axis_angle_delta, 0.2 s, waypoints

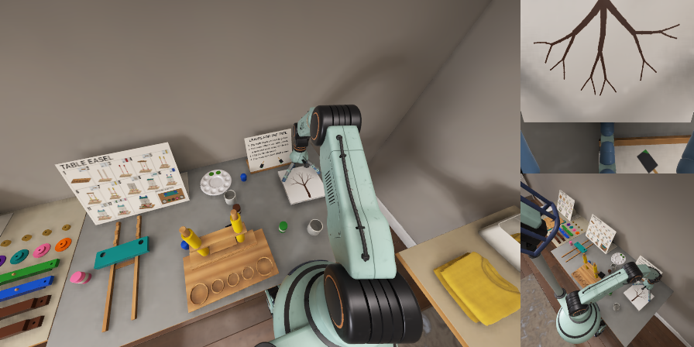R 542 -179 809, -18 0 -98, 53 84 -9, 142, tips 0 -112 126, 98 56 127, -34 20 147. Base. Head -17 53. Camera 40 188 1562, 58 -18 -79, -30 -96 0

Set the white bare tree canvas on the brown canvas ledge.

position: 0.0 0.0 -0.5; thumb: 0.0 0.0 0.0; index: 0.0 0.0 0.0; middle: 0.0 0.0 0.0
base: 0.0 0.0 0.0
head: 0.1 0.0
